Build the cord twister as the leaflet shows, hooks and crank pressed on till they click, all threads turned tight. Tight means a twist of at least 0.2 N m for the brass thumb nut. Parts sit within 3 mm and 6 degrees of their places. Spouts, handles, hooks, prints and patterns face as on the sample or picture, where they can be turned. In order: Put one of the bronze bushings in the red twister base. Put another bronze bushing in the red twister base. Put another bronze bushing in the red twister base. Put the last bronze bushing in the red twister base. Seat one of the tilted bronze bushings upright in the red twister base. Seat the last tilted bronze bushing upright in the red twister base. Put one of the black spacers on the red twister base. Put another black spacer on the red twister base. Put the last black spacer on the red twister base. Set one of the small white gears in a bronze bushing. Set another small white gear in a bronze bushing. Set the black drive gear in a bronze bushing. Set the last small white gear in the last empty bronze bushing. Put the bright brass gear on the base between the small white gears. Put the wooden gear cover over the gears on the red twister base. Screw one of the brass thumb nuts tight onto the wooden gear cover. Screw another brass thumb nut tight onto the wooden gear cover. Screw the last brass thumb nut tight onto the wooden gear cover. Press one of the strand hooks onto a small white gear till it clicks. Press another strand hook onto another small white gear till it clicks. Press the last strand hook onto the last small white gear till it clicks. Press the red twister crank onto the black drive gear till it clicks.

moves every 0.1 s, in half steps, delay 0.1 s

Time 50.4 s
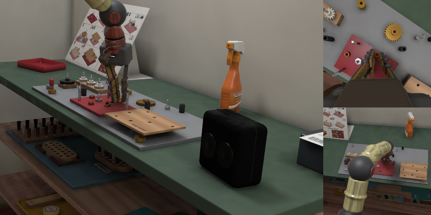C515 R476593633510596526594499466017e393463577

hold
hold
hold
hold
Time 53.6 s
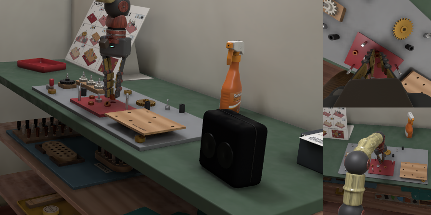C515 R470590636500600500594500466016e395466587

R499498497
R499500497
R499504497
R498506496
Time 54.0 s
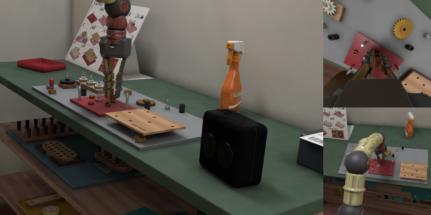C515 R470591636500600500594500466016e395466587

R498508496
R499506497
R499506497
R499506497
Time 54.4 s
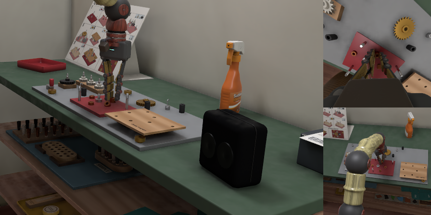C515 R470593636500600500594500466016e396467587

R498508496
hold
hold
R498498496500500500511
hold
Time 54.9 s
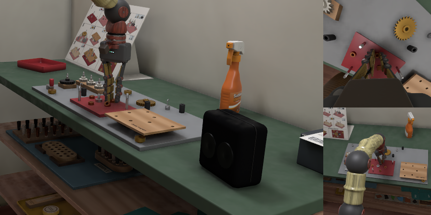C515 R470595636500600501594500466016e397467588

hold
hold
hold
hold
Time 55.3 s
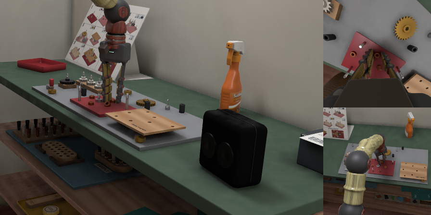C515 R470595636500600500594500466027e396467588

R499494497
R499478497
R499460494
R494448477500498500500
R488448456
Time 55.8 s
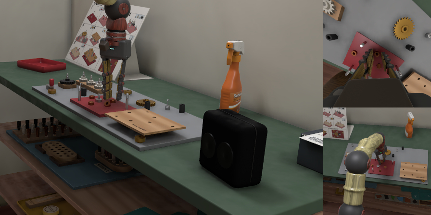C515 R470591636500600500594500466027e395466587

R483468438500498500500
R483494436500498500500
R488516456
R496522481
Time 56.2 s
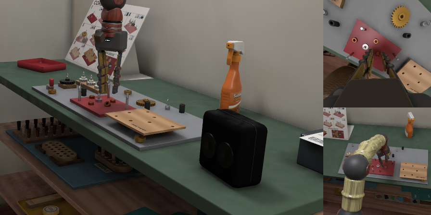C515 R467585625500600501595500468027e389460580

R499516497
R498504499
hold
hold
